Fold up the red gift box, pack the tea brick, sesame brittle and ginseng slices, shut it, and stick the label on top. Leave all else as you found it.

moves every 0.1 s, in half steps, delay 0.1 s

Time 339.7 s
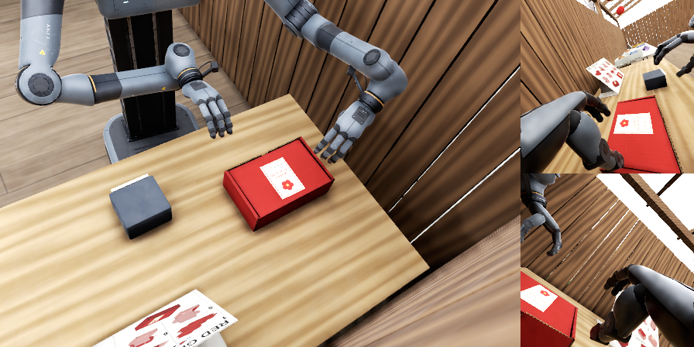C557 R505718416537565434531424443067t517505624i527588625m506588624r484589621e398702423 L575718412466593490544526586068t516496623i527411625m506411625r484411621e558699509

hold
hold
hold
hold
hold
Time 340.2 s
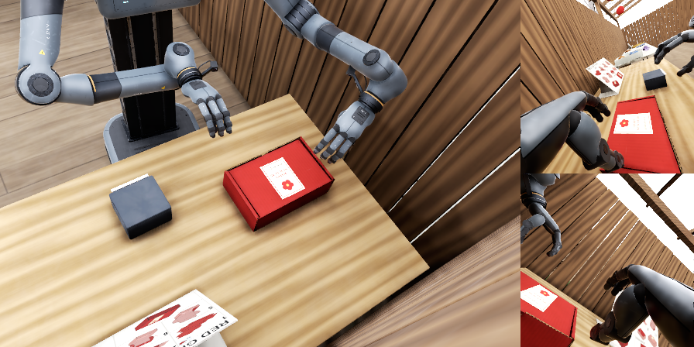C557 R505718416537565434531424442067t517505624i527588625m506588624r484589621e397702423 L575719412466593490544526586068t516496623i527411625m506411625r484411621e558699509

hold
hold
hold
hold
hold
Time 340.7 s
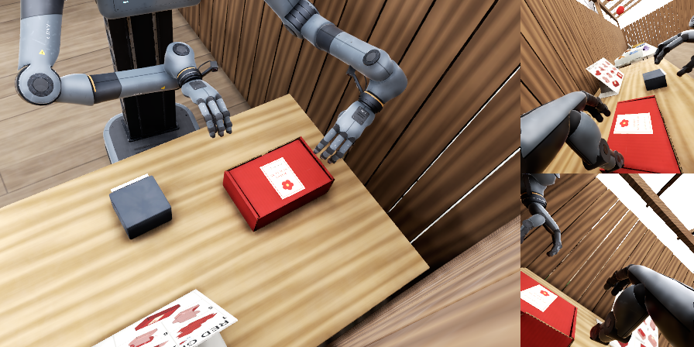C557 R505718416537565434531424442067t517505624i527588625m506588624r484589621e397702423 L575719412466593490544526586068t516496623i527411625m506411625r484411621e558699509

done
